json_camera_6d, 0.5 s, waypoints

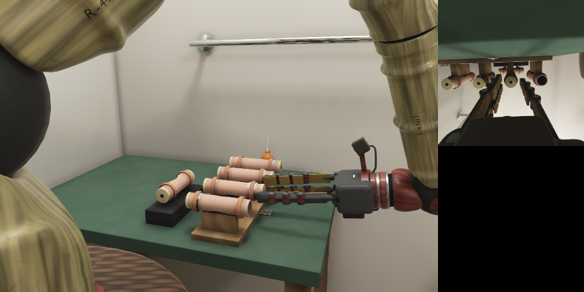R 100 87 717, -92 6 38, -35 25 -90, 44. Camera 336, -2 -97 -26
{"arm": {"position": [0.100, 0.087, 0.717], "rotation": [0.149, 0.966, 0.213, -0.354, 0.253, -0.900], "gripper": 0.044}}

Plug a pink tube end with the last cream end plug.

{"arm": {"position": [0.120, 0.052, 0.707], "rotation": [0.264, 0.946, 0.188, -0.287, 0.263, -0.921], "gripper": 0.044}}
